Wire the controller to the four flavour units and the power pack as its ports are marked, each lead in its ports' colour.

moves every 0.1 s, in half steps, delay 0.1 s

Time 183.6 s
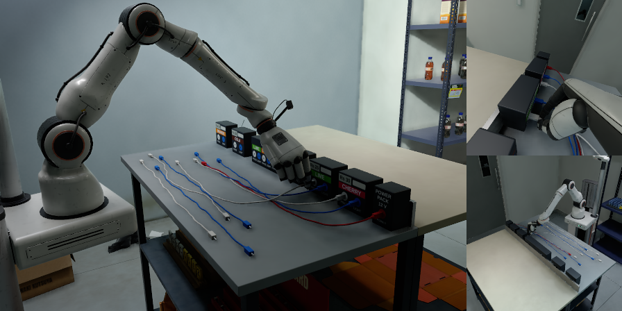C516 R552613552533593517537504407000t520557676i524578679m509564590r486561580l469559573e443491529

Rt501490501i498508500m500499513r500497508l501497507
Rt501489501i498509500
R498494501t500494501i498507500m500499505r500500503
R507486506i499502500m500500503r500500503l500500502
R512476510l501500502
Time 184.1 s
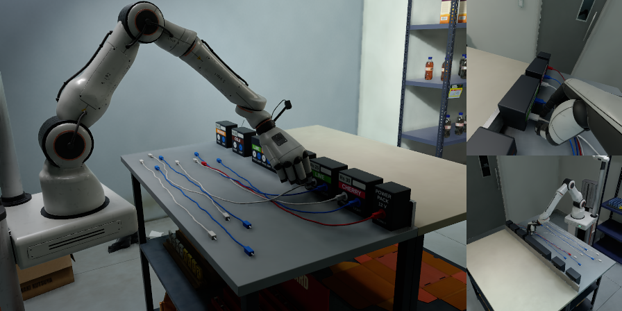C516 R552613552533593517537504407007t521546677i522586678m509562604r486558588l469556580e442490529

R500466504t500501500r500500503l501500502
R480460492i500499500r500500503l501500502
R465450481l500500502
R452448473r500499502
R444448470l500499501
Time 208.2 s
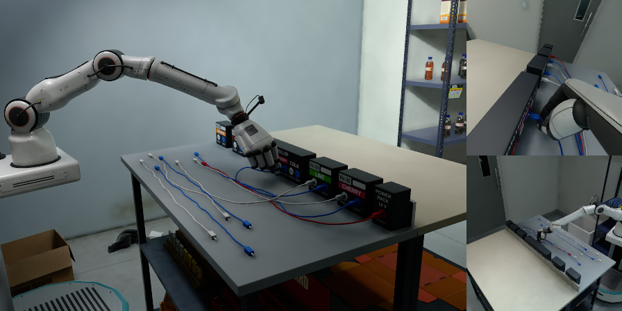C516 R532614589533593517536504407000t520556676i523578679m509562596r486557586l470557578e397521610

R512490515t503518494m500500496r500501496l500501497
R513490517m500501496r500501497l500501497
R511490519r499501497
R511490519
R514490516m500501498r499502499l500501499
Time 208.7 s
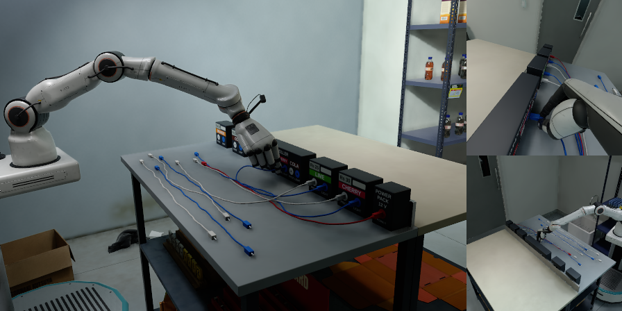C516 R533613589532593517536505407000t519559675i523580679m509563590r486558581l469558573e397522610

R516492515
R516494513
R516492515r500502499
R515490518
hold
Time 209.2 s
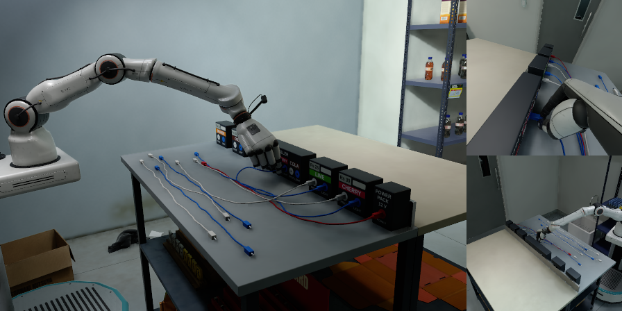C516 R534614589532593517535505407000t518559675i523580679m509564589r486561580l469560573e398524610

R515488518
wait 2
R514486520
R515486522
hold
R517486522
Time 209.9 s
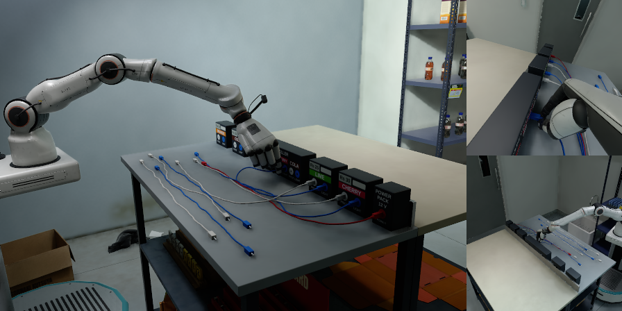C516 R534614590532593517535505406000t518559675i523580679m509564589r486561579l469560572e398524611

hold
R517488522
hold
hold
R506492511t505513495i504478492m500500501r500500501
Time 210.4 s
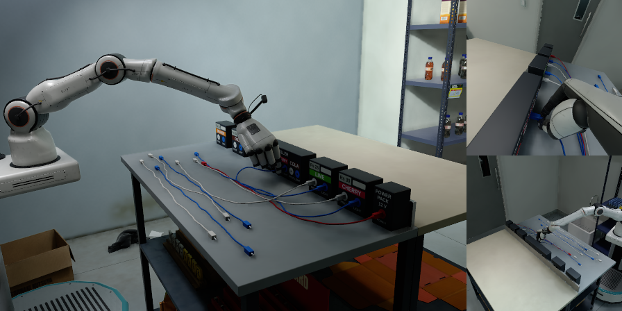C516 R534614590532593516535505406000t518559675i522580680m509564589r486561579l469560572e398524611

R499496503t504503498i502489495m500501505r500499502l500500503
R498496501t503492501i500504499m500500509r500498507l502496507
R500494504501496497500t501488501i499508499m500498509r500497508l501496510
Rt501487502m500499506r500498506
R501492504i499505500m499501505l500499505
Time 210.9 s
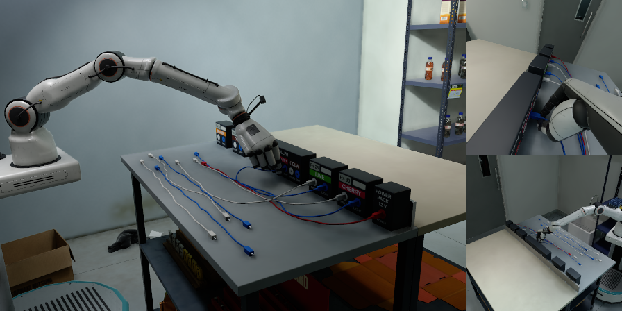C516 R533614590533593518537504407000t521553676i522583678m509564597r486559586l470556579e397521610

R503480509t501498500m499500503r500500503
R501464515500498500500m500500503l501500502
R485454510500492500500t500501500i500499499m500499502r500500503
R463450505500484500500i501495499m500499502r500500503
R443454502500474500500
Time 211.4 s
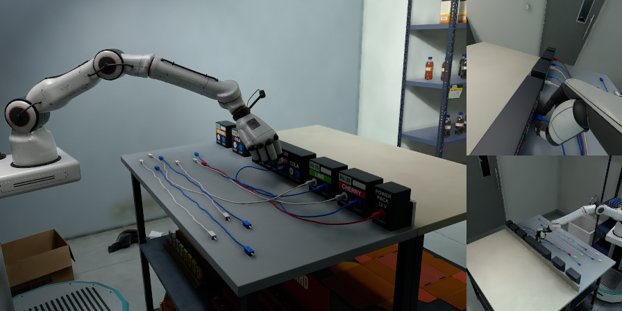C516 R532607593532593519541504409008t522546677i522588678m509563603r486558591l470555585e393514610

R433464504500468500500m500499502r500499502
R433472508500464500500
R436478511500462500500
R443486513501464502500
R447490511501466502500
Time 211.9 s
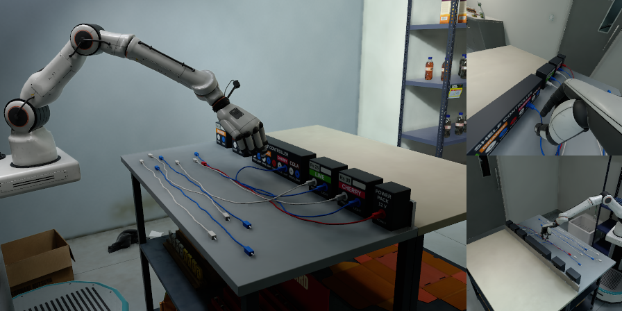C516 R515599595525593528568503426007t521546677i522587678m509562605r486557594l470555585e378495606

R456492512501470502500
R462492512503474501500
R466496511503476501500
R468496512501478502500
R469498514501478502500
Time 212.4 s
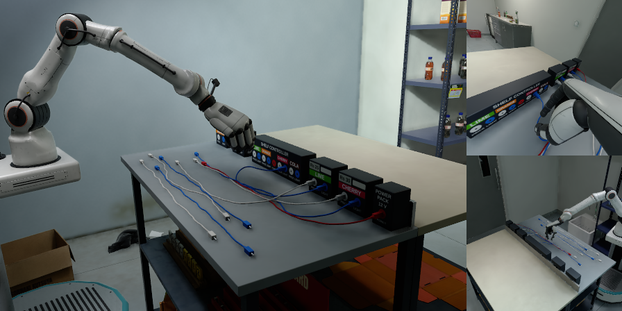C516 R505597599518593533583504444007t521546677i522587678m509562605r486557594l470555585e372490604

R469498514502476499500
R467498514502476499500
R466498517501474502500
R463498522501470502500
R460502525503468501500
